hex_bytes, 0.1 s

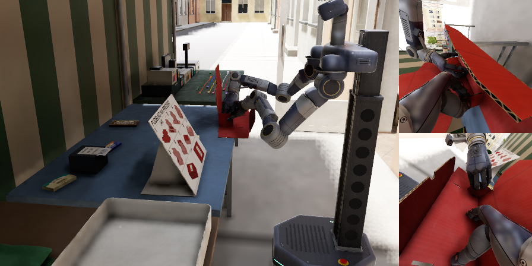R 184 583 2073, -3 100 -2, -31 -3 -95, 96, tips 14 -11 122, 21 105 125, 5 107 125, -13 107 122, -28 105 102. L 156 550 1904, -75 65 12, -15 0 -99, 0, tips 13 -35 124, 21 -47 123, 6 -47 125, -13 -47 121, -27 -49 109. Base. Camera 1398, 0 31 95, 100 1 0

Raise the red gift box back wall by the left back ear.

8008008008008008000008008008008008008007FC7F38008008008008008008008008008008027DF81BFFF800800800800800800800800800800800800800800800800800800
